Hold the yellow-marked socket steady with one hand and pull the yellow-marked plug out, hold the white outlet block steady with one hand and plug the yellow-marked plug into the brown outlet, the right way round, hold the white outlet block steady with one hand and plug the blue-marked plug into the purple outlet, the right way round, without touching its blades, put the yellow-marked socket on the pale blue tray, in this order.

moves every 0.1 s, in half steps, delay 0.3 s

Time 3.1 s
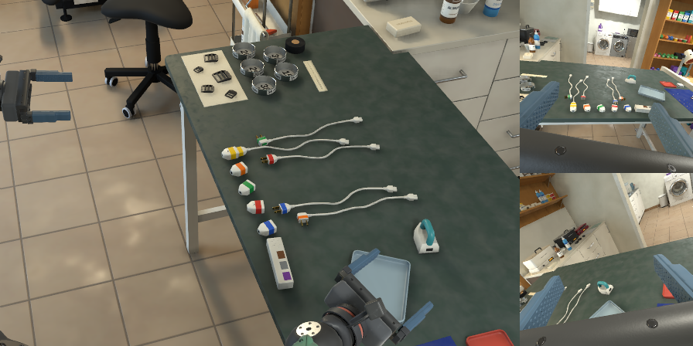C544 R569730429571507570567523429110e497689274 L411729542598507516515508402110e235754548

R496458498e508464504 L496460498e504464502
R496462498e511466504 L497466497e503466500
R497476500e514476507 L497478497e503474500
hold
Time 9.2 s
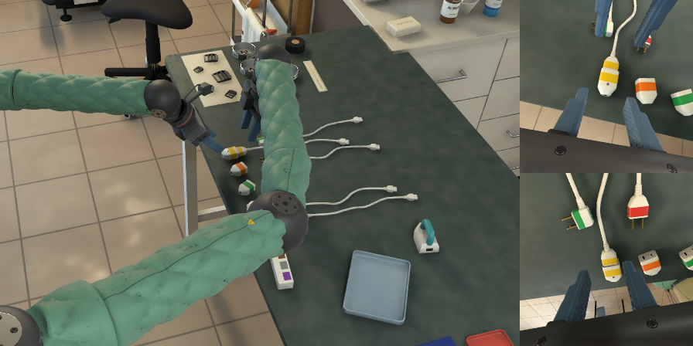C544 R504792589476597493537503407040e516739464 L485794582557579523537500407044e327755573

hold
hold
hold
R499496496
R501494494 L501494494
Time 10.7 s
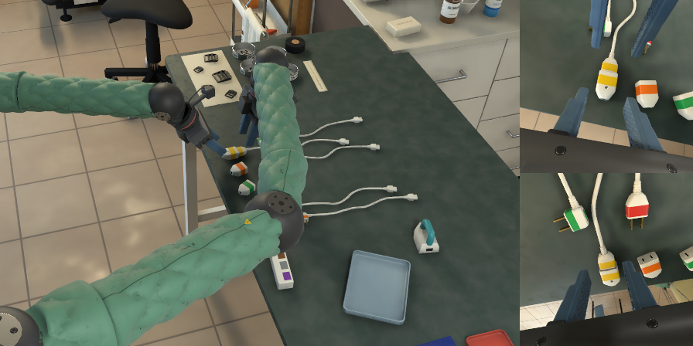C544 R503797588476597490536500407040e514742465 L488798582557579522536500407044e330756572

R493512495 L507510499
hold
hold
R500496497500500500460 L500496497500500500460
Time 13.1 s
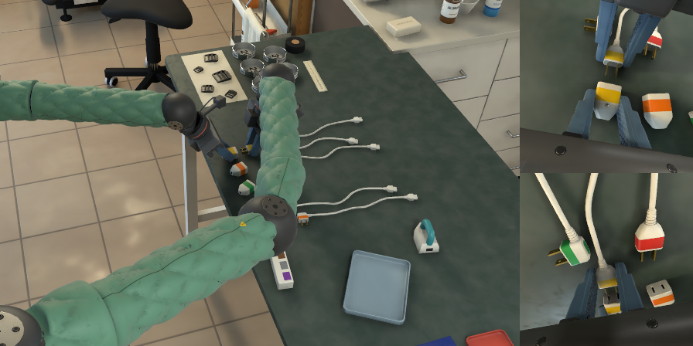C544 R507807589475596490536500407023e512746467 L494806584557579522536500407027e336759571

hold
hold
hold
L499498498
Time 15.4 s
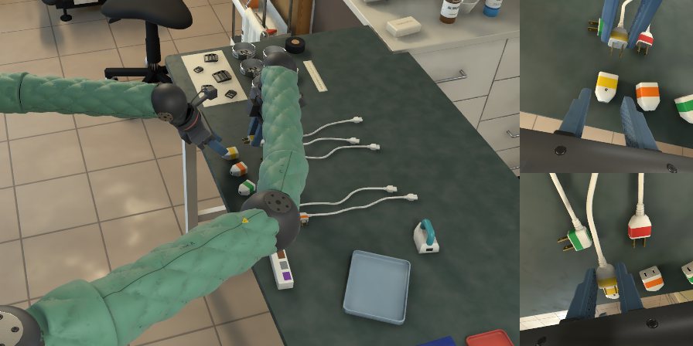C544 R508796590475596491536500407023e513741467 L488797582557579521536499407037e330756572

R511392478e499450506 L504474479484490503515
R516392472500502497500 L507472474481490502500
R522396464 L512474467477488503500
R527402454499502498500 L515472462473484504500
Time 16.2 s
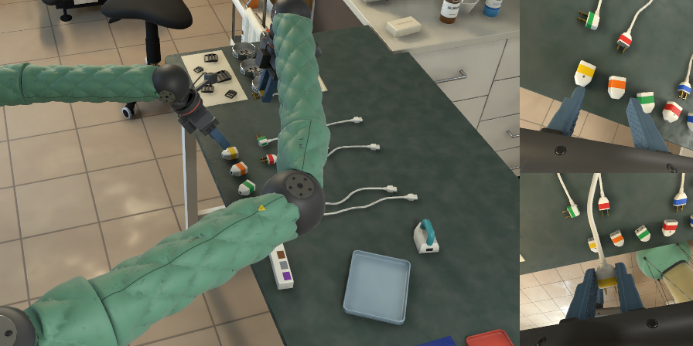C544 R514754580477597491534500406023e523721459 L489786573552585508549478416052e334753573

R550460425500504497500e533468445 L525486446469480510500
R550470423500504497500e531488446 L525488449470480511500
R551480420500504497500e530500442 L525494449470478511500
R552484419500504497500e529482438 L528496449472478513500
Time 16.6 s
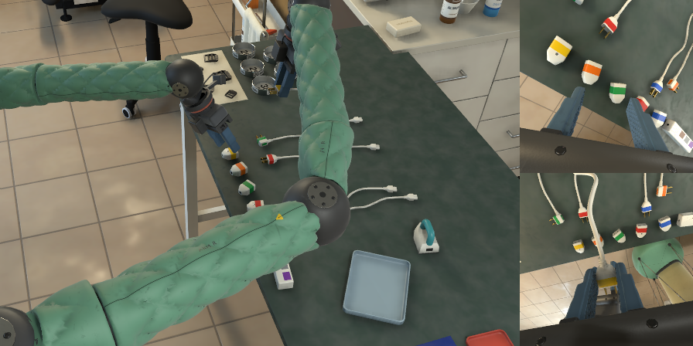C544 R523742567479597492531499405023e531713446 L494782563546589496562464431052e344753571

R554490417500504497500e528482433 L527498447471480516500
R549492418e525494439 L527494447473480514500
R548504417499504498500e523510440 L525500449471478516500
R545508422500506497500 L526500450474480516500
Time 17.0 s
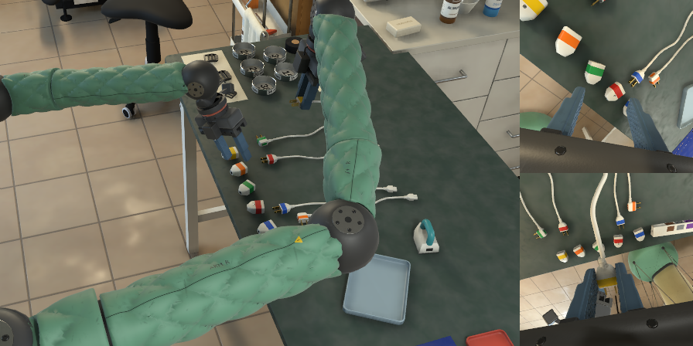C544 R535738550481598494528499404023e540709429 L500782553540590483576457451052e354755568

R542516422 L527506447474480519500
R538522423500504497500 L527508447475480520500
R530530429500504497500 L525508449475480520500e558508470
R524540431500504497500 L527510447475480520500
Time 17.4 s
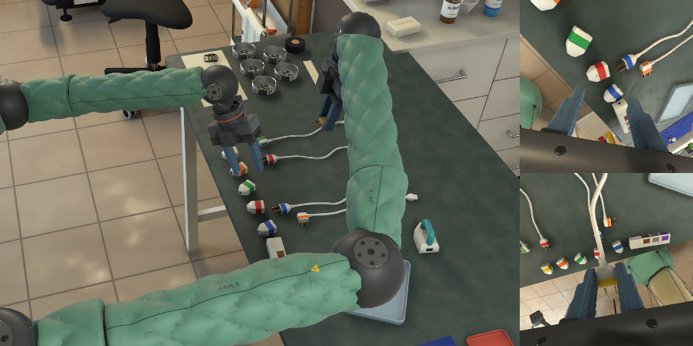C544 R546738533482598495525499403023e547708411 L506781542533590470586459471052e364757564

R514554435500504497500 L524512450478480521500
R504564442e507530455 L522516451479480522500
R492576449500502497500e505532459 L520516455481482521500
R480584460e503538469 L517518460482484520500
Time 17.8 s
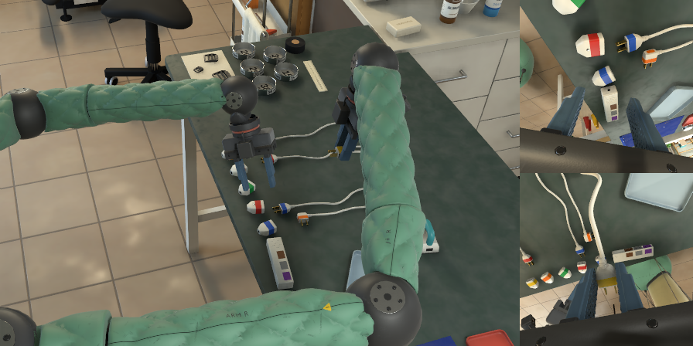C544 R553746517484599496523499403023e551713395 L513784531525587458595469492052e374759559

R469590468500502500500e501542473 L515518465484488518500
R464594475500504500500e500540484 L510518471487490516500
R461598480 L508518475490490513500
R456598484 L503518482492492509500
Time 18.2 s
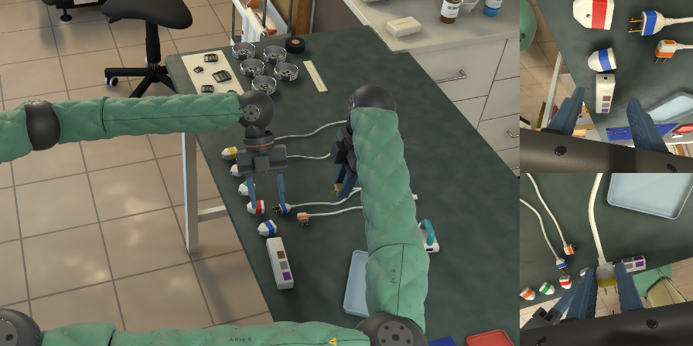C544 R553762507486599496521499402023e552719382 L518788521517584449598485509052e382762553

R456590487 L503514485494494508500
R461578490 L501512489495496507500
R469560494 L500508490498496504500
R478540495 L496504495498498501500
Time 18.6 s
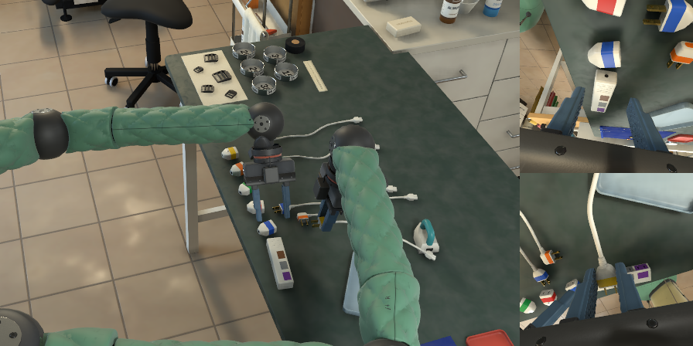C544 R545783502485599496519499402023e552727377 L520793516513581443599496516052e387765550

R486518496 L496500498498500501500
R493504498
R497498500
hold
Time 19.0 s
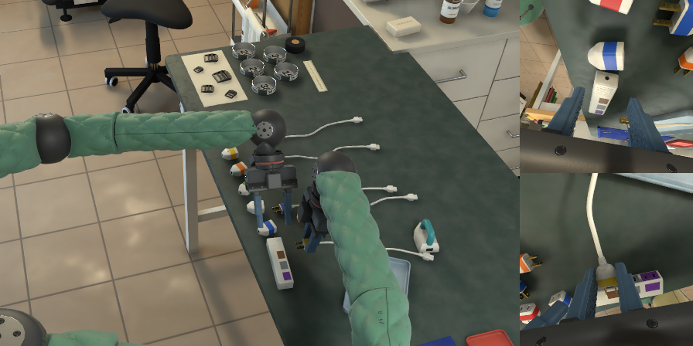C544 R539797501485599497519499402023e552733376 L521795514511580441598500519052e388766548

hold
R497496500500500497500
hold
L496496501
hold
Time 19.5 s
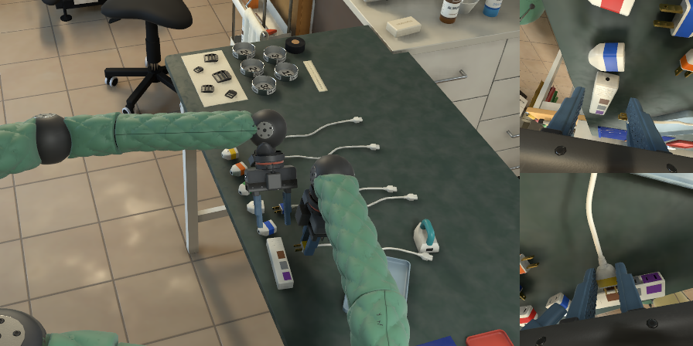C544 R539798501485599497519499402023e552733376 L521796514511580441598500519052e388766548

hold
hold
R494502499 L496504493497498500500
R492508499 L499514486493498498500
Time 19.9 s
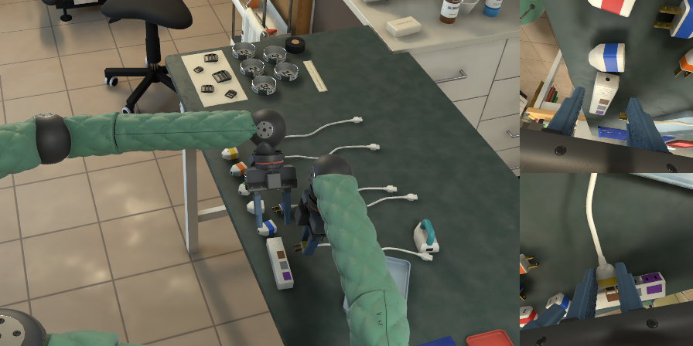C544 R539798501486599497519499402023e552733376 L520796514511580441598500518052e388766548

R489518499 L501526479490500498500
R486522499502500499500 L501530473490500498500
R486524499 L502532470490498498500
R487518497 L501526473493498498500
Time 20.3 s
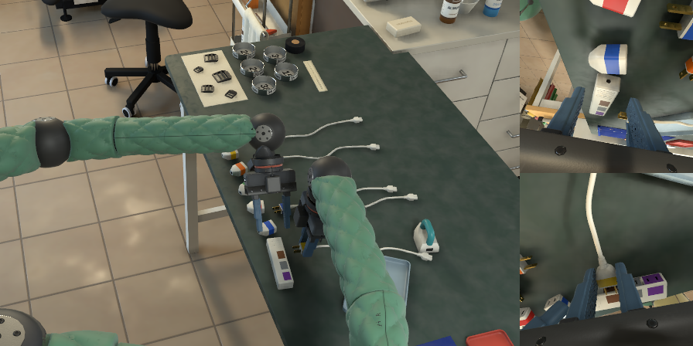C544 R538800501486599497519499402023e552734376 L521798512512578439598500519052e387768547

R490510498 L499516483496500498500
R493504498 L498506491
hold
R497498500
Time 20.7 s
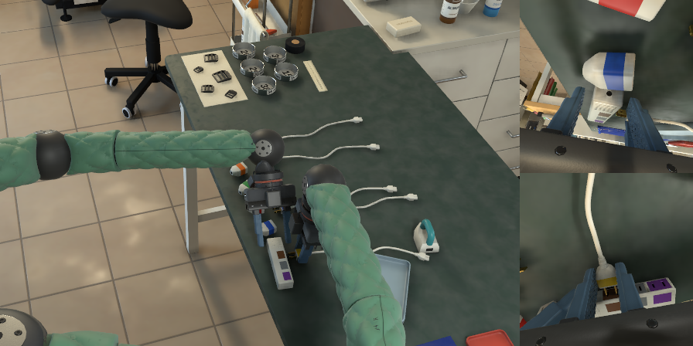C544 R536805500487599497519500402023e552736376 L521805507513574434598500520052e387775544

L497496500500500500460
L497496500500500500460
L497496500500500500460
L497496500500500500464
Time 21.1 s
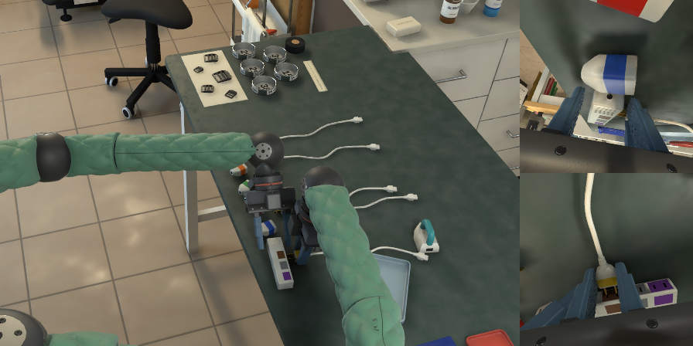C544 R535806500487599497519500402023e551736376 L522805506513574434598500520052e387776543

hold
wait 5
R494496502
hold
hold
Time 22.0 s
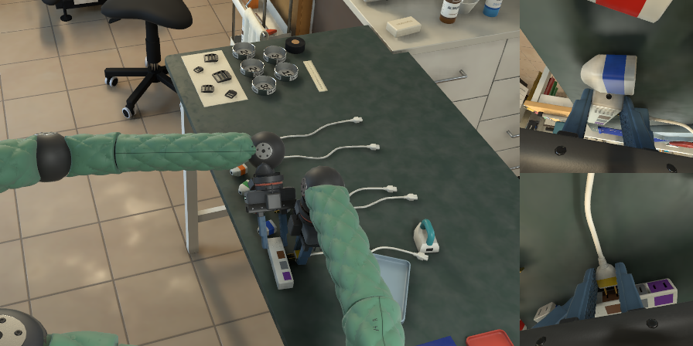C544 R535806500487599497519500402023e551736376 L522805506513574434598500520033e388776543

hold
R496496498
hold
R492496496501500502500
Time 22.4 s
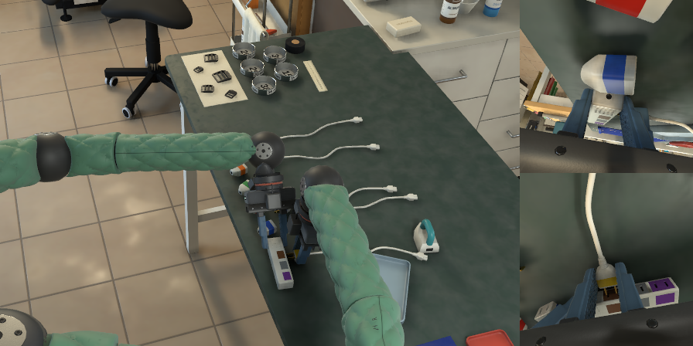C544 R535806501487599497519500402023e551736376 L522805506513574434598500520033e388776543

R489496496
R483496495 L499496498500498500500
R482496497498500501500 L500496500e512492495
R479496496 L503496500500496497500
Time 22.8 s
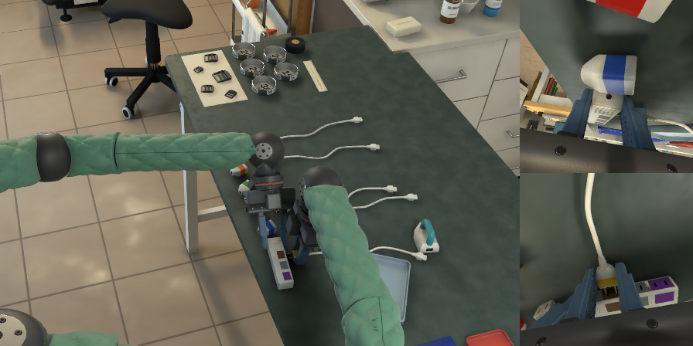C544 R534806500486599498519500402023e551736376 L522805506513574434598500520033e388776543

R476496496500500503500 L507496502502492496500
R476496496 L508496501500490497500
R475496495499500506500 L511496501500486497500
R476496496 L514496501502486496500
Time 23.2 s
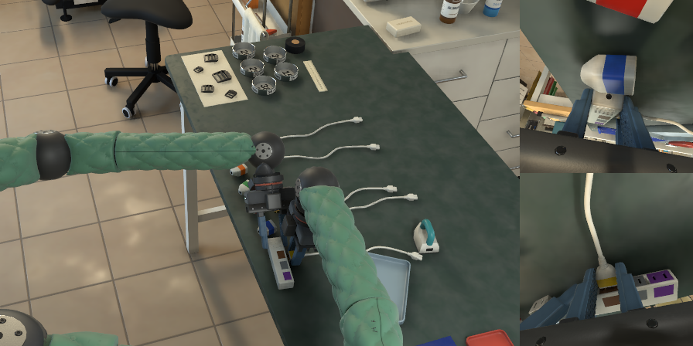C544 R532806500486599497519500402023e551737376 L522805506514574434598500520033e387775544

R477496498 L513496503502488496500
hold
hold
R482496500 L510496500
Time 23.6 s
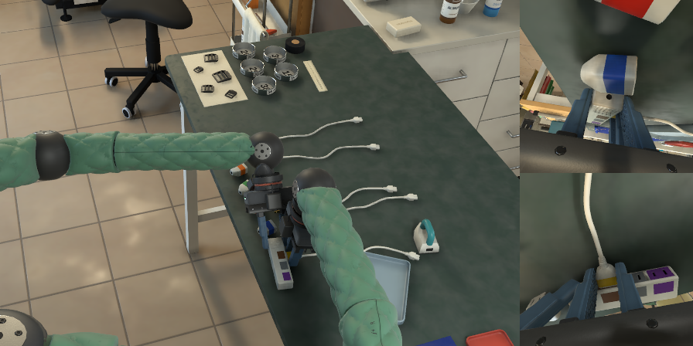C544 R530806499486599498518500402023e551737375 L522805507515574434597500523035e387776544

R484496500 L509496498502494496500
R487496500 L506496498500496497500
R490496500500496503500 L502496496500500497500
R493496501500496500500 L497496497500504497500
R497496503 L495496497500504500500
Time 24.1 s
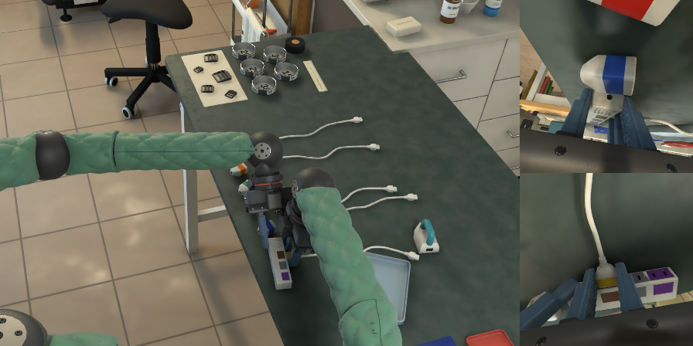C544 R530806499486599498518500402023e551737375 L522805507515574434597500523035e387775544

R498496501500500500500 L495496497500504500500
R501496502 L495496497
hold
hold
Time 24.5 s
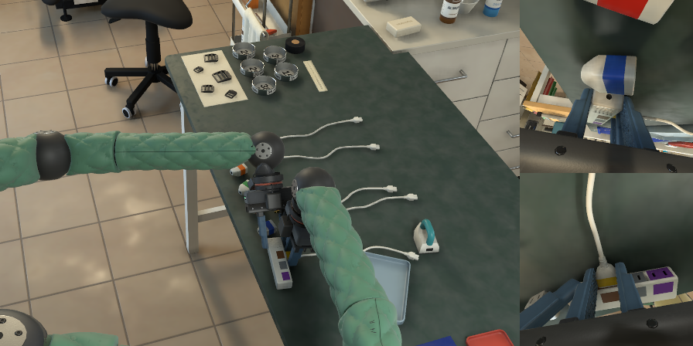C544 R530806499486599497520500402023e551737375 L522805507513574434598500520034e387775544

R500496500
R497496500502502499510 L497496497500500500510
R497496500502502499507 L497496497500500500507
hold
hold
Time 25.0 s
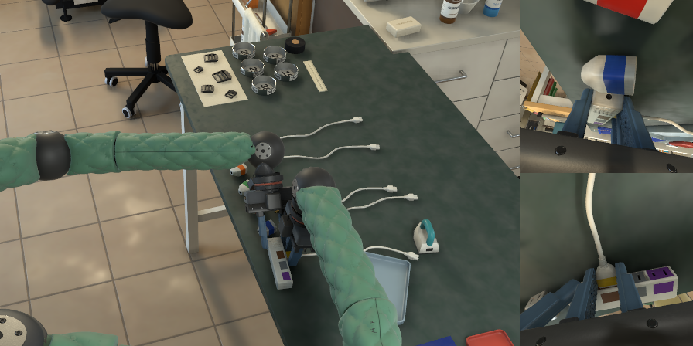C544 R530806499485599497520500402023e551737376 L522805507514574434598500520034e387775544

L497496500
R500490500 L495490507
R500480500 L494480515
R503464500500502500500 L492466525
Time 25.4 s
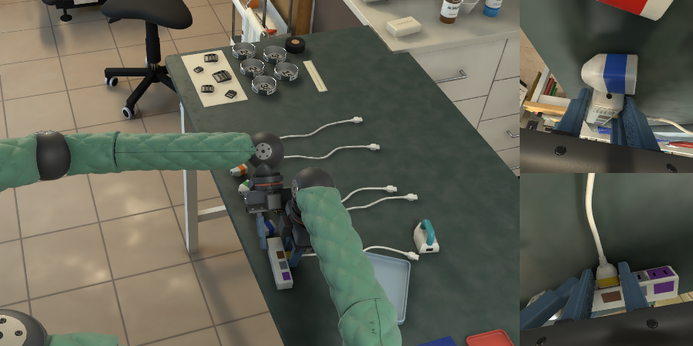C544 R530806499486599498519501402030e551737375 L522805506513574434598500520041e387775544

R503450500500504503500 L491458533501496502500
R506436501499510506500 L489456537504490507500
R510430502501516507500e502478506 L488458536506484511500
R514424504500524510500e502478506 L491466530509478514500
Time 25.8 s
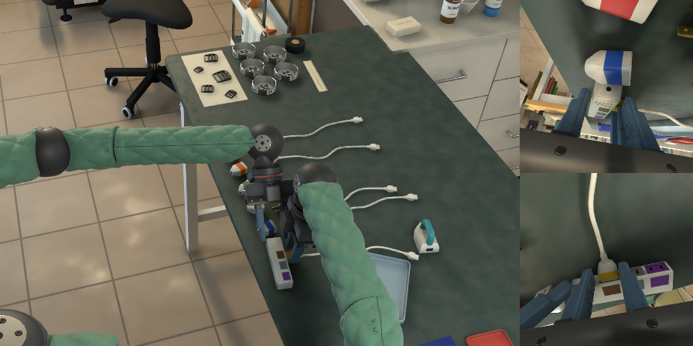C544 R531801500486599498518501402030e552736375 L521801510514574434598500520041e387774545

R517424505499528514496 L493476523511472517500
R519428505498532517500 L495484517511470520500e508466509
R523432507498532517500 L497486518512468518500
R523434507498532517500 L498488520511466517500
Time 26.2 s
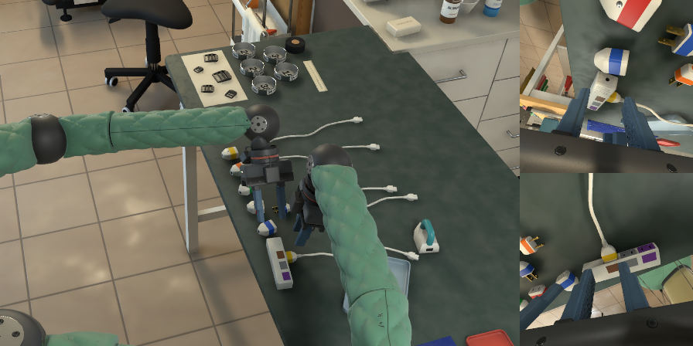C544 R534787500479598501505502400030e552731373 L519794517515578440594507533041e385768549

R525436508498532517500 L497490518511466517500
R526436507497532518500 L498490517511466517500
R526440507495532519500e501490520 L501490517511466514500
R528440508494532521500e501488520 L501492517510464512500
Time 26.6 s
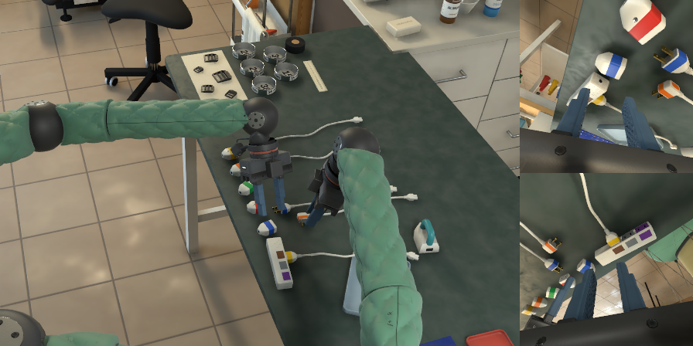C544 R539773502468594506481499402026e552728372 L519792521518585451582515556041e383761553

R526442507492530519500 L500494516510464512500
R528442508492530519500 L500494518510464512500
R528442508491530520500 L502492519510464510500
R528442508489532522500 L501494517510464510500
